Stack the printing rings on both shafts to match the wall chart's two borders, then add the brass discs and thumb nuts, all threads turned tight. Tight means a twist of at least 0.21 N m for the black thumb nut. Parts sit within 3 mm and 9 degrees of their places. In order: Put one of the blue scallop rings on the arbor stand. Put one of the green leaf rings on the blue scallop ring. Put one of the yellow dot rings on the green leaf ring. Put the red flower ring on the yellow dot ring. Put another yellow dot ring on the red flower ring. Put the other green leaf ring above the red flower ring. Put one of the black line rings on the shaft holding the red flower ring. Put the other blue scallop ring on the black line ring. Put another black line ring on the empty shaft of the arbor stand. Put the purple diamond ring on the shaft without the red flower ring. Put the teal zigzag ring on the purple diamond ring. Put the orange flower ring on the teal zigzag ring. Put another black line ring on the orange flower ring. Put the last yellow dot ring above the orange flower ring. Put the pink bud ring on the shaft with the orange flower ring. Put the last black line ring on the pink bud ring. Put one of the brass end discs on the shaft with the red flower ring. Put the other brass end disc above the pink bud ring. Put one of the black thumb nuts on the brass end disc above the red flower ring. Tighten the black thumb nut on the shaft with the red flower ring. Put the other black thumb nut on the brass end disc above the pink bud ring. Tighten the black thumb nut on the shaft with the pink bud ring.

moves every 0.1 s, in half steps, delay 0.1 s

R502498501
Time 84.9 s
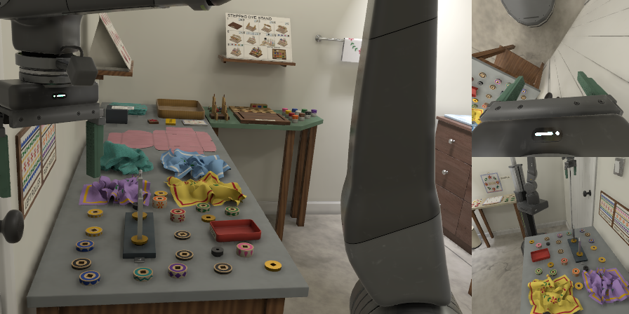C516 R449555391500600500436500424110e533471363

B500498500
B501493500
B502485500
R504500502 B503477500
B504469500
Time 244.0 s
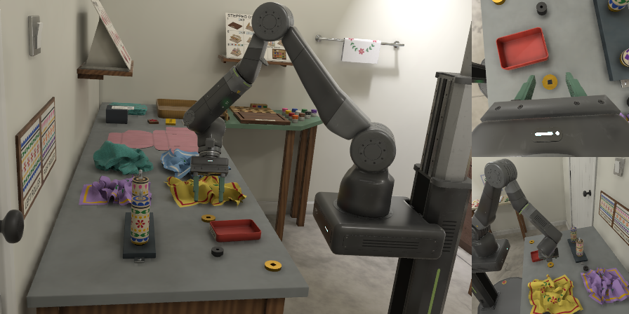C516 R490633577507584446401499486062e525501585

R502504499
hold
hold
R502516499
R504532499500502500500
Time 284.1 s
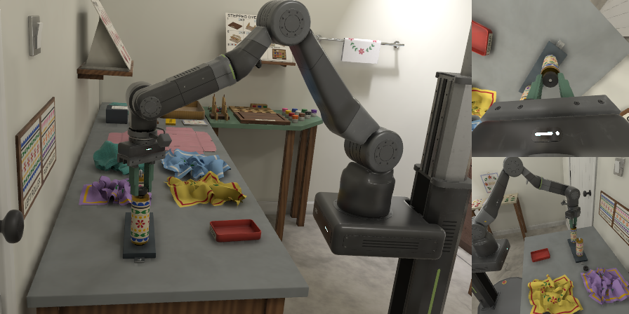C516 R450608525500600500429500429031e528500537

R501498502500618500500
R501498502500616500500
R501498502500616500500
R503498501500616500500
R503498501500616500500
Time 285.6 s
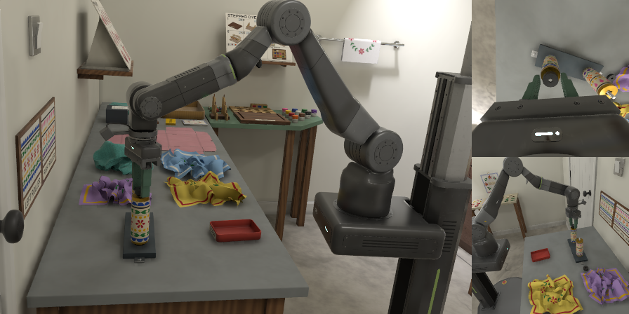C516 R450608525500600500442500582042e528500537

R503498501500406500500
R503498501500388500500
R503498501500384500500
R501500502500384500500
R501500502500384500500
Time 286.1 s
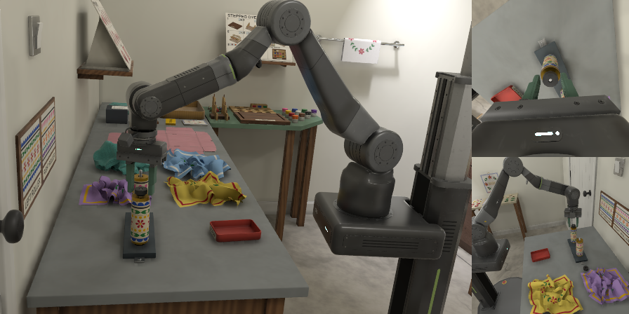C516 R450608525500600500400500504042e528500537

R503498501500384500500
R503496501500384500500
R503498501500382500500
R502500499500382500500
R502498499500384500500
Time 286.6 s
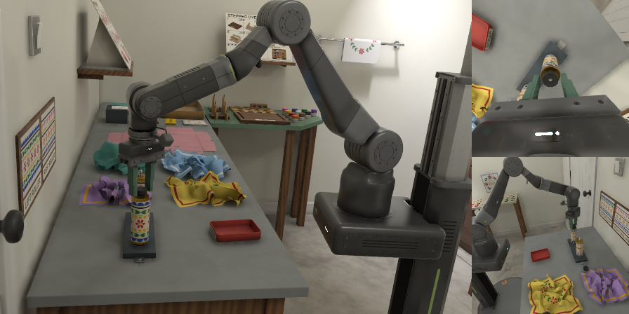C516 R450609525500600500452500412042e528500537

R501498502500384500500
R501498502500384500500
R503498501500384500500
R503498501500384500500
R503498501500384500500
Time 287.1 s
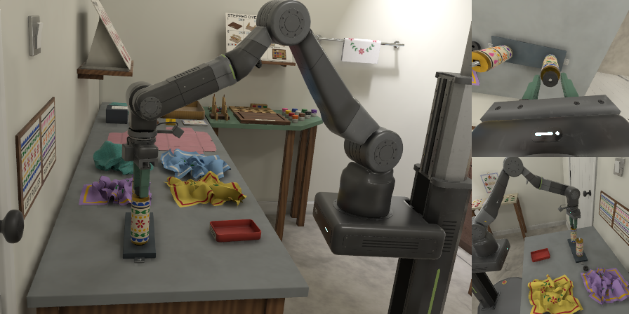C516 R450608525500600500556500417042e528500537

R503498501500384500500
R503498501500384500500
R501498502500382500500
R501500502500382500500
R503500501500384500500
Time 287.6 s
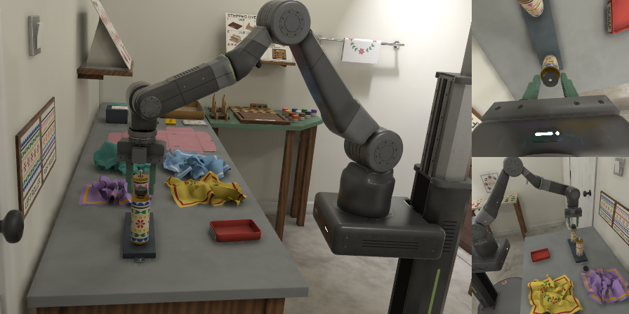C516 R450608525500600500599500514042e528500537

R503498501500384500500
R502498499498384501500
R500498500498384501500
R501498502500384500500
R503498501501392502482
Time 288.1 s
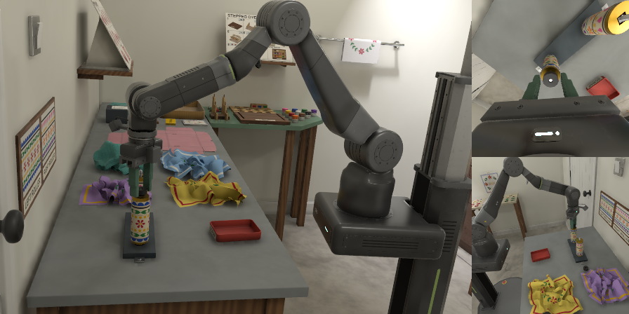C516 R450609525500600500532500595042e528500537

R503498501500432500500
R503498501500476500500
hold
hold
hold
R501498502500508500493
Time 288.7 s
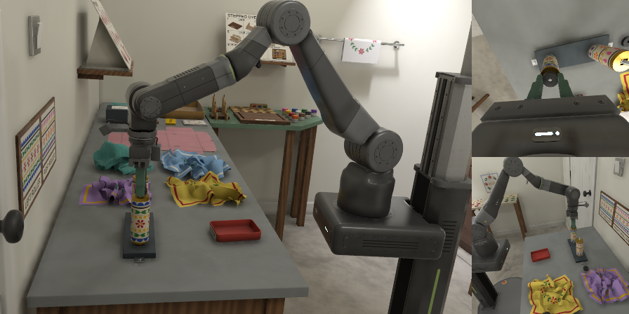C516 R450608525500600500491500600029e528500537

R501498502500550500504
R503498501500594500500
R503498501500612500500
R503498501500616500500
R503498501500616500500
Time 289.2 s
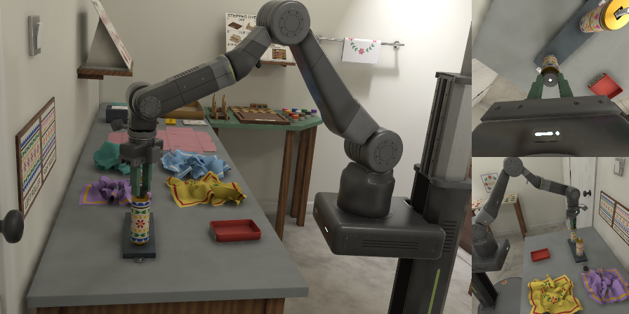C516 R450608525500600500557500582029e528500537

R503498501500616500500
R503498501500616500500
R503498501500616500500
R503498501500618500500
R503498501500618500500
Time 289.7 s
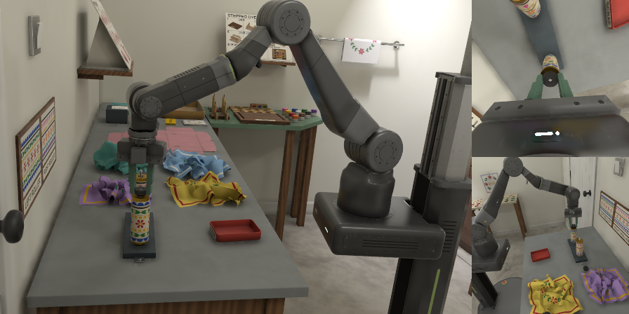C516 R450609525500600500599500486029e528500537

R503498501500616500500
R503498501500616500500
R503498501500616500500
R503498501500612500500
R503498501500584500500
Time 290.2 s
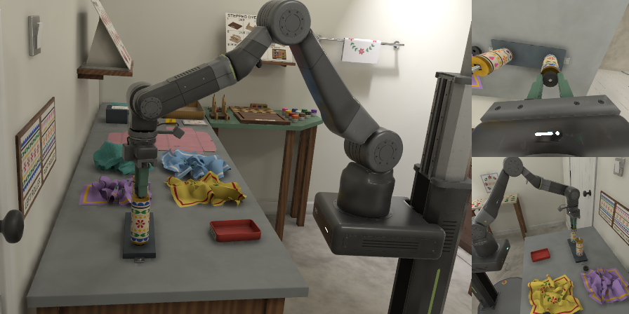C516 R450609525500600500532500405029e528500537

R503498501500554500500
R503498501500542500500
R503498501500540500500
R503498501500538500500
R503498501500542500500
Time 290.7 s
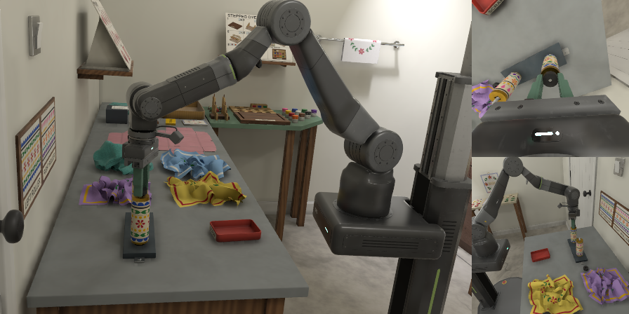C516 R450609525500600500482500402029e528500537

R503498501500570500500
R503498501500596500500
R503498501500582500500
R503498501500554500500
R503498501500540500500
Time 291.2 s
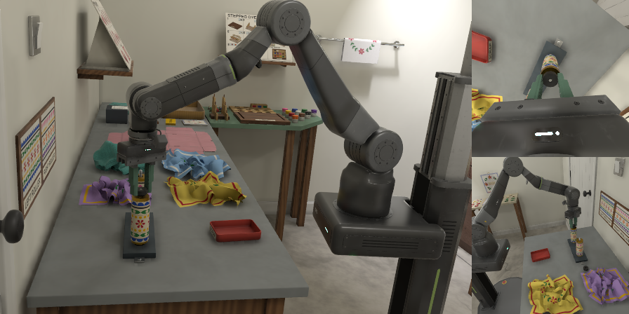C516 R450609525500600500425500433029e528500537

R503498501500538500500
R503498501500538500500
R503498501500544500500
R503498501500572500500
R503500501500600500500
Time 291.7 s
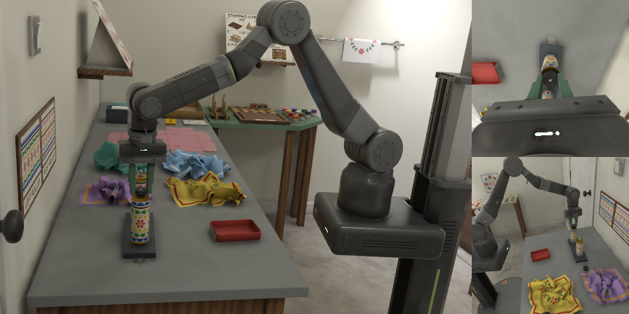C516 R450609525500600500405500470029e528500537

R503500501500614500500
R503500501500612500500
R503500501500584500500
R503498501500554500500
R503498501500540500500
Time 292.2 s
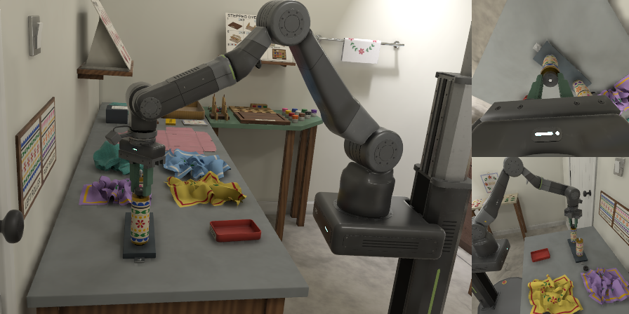C516 R450609525500600500417500556029e528500537

R503498501500538500500
R503498501500538500500
R503498501500536500500
R503498501500522500500
hold
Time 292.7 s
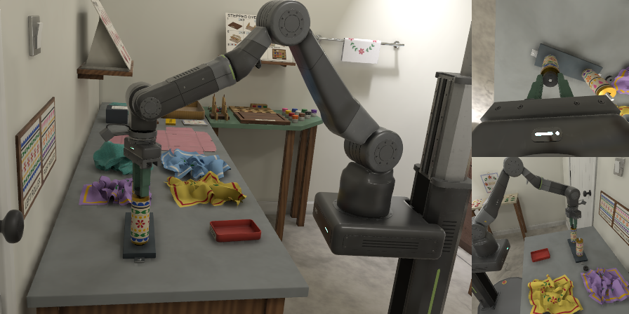C516 R450609525500600500442500581029e528500537

hold
R503498501500500500513
hold
hold
hold
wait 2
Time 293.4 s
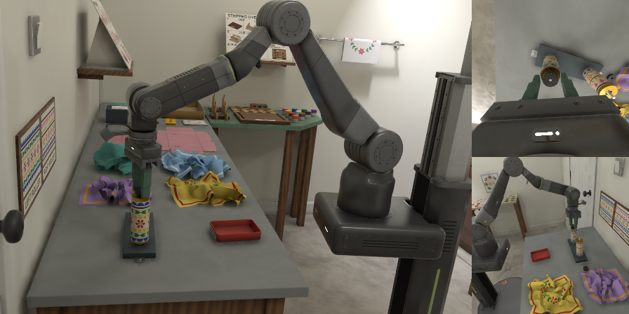C516 R451609525500600500443500582042e528500537

R501500502500492500500
R501500502498452501500
R501498502498408501500
R503496501500388500500
R502498499500384500500
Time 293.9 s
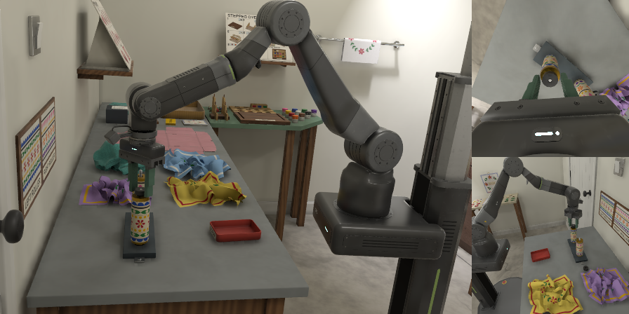C516 R450609525500600500412500547042e528500537

R502498499500382500500
R501498502500382500500
R503498501498384501500
R503500501498384501500
R503498501500384500500
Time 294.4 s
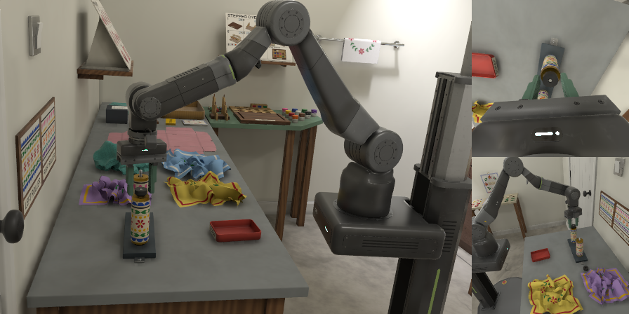C516 R450609525500600500419500442042e528500537

R501498502500384500500
R501498502500384500500
R503500501500384500500
R502498499500384500500
R503498501500384500500
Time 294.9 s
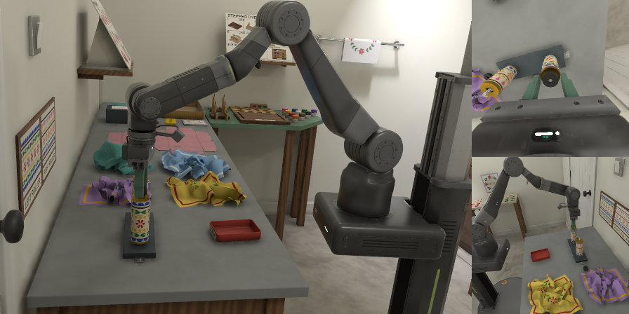C516 R450609525500600500515500401042e528500537

R503498501500382500500
R503498501498382501500
R501498502498384501500
R501498502501384502500
R503498501501384502500
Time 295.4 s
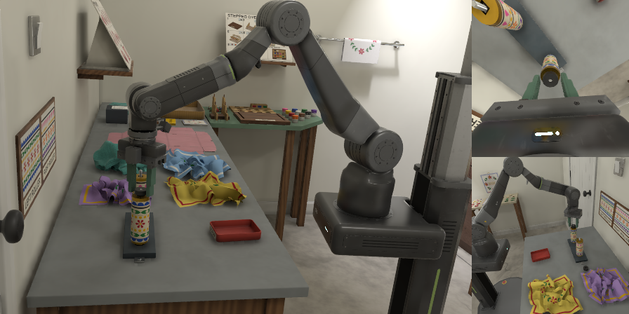C516 R450609525500600500595500470042e528500537

R503498501500384500500
R503500501500384500500
R503500501500384500500
R503498501500382500500
R501498502500382500500
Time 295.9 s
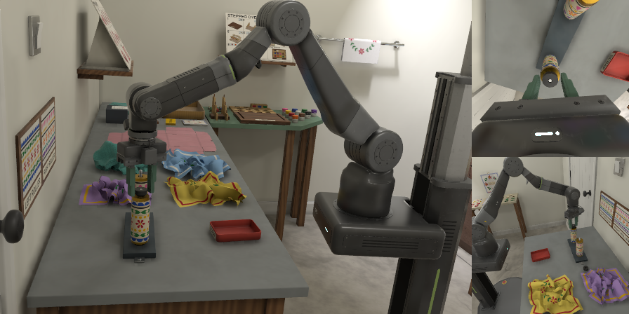C516 R450609525500600500570500572042e528500537

R500498500500384500500
R502498499500392500481
R503498501498432501500
hold
hold
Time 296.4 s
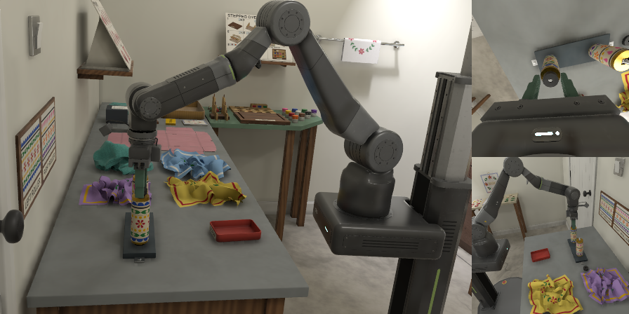C516 R450609525500600500491500600042e528500537

hold
hold
R503498501500508500500
R503498501500548500500
R503498501502590499490
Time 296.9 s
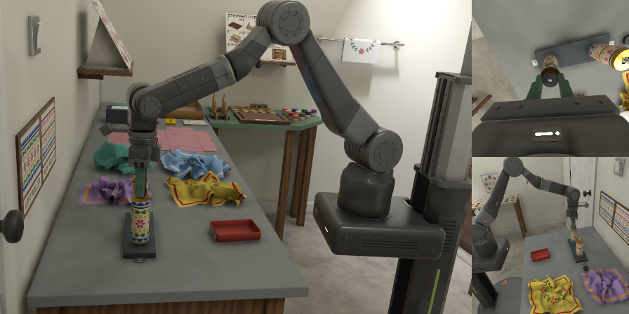C516 R450609525500600499499501600031e528500537

R503498501502610499500
R503498501500614500500
R503498501500614500500
R503498501500614500500
R503498501502614499500
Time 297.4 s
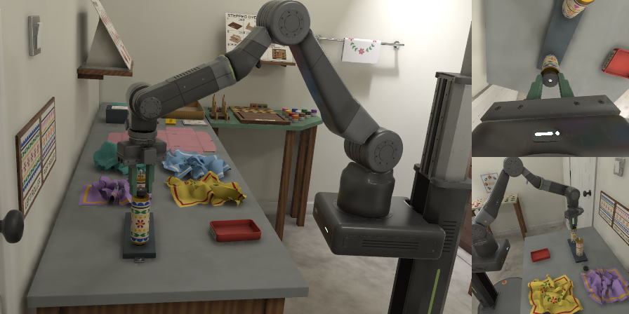C516 R450609525500600499586500552031e528500537

R503498501502614499500
R503498501500614500500
R503498501500614500500
R503498501500614500500
R503498501500614500500
